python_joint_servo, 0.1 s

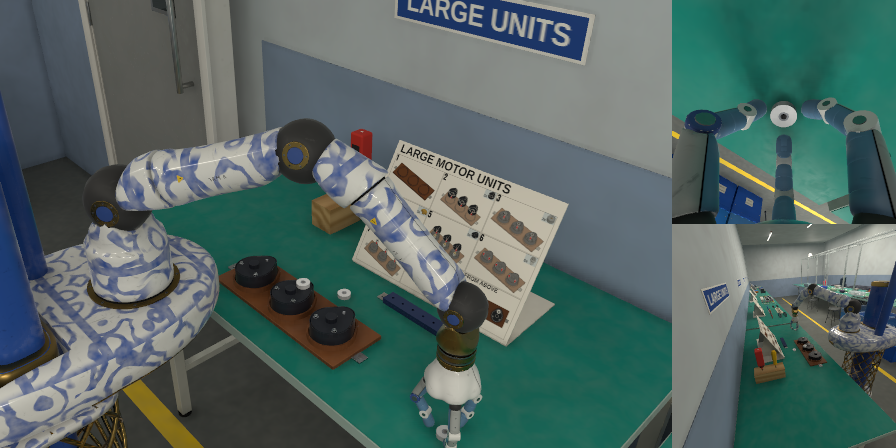R joints 53 64 -17 71 21 48 -2, 323 -511 22, 0 0 -100, 28 -96 0, 41, tips 0 -28 147, 24 15 147, -25 14 147. Torso joints 588. Base. Camera -342 -933 871, 60 62 -51, 72 -69 1
arm.servo_j([0.925, 1.119, -0.302, 1.233, 0.368, 0.846, -0.028])
arm.gripper.move(0.041)
arm.move_thumb(0.000, -0.028, 0.147)
arm.move_index(0.024, 0.015, 0.147)
arm.move_middle(-0.025, 0.014, 0.147)
torso.move(0.588)
base.move(0.000, 0.000, 0.000)

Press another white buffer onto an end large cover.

arm.servo_j([0.927, 1.128, -0.299, 1.232, 0.370, 0.837, -0.030])
arm.move_thumb(0.000, -0.029, 0.147)
arm.move_index(0.025, 0.014, 0.146)
arm.move_middle(-0.025, 0.015, 0.146)
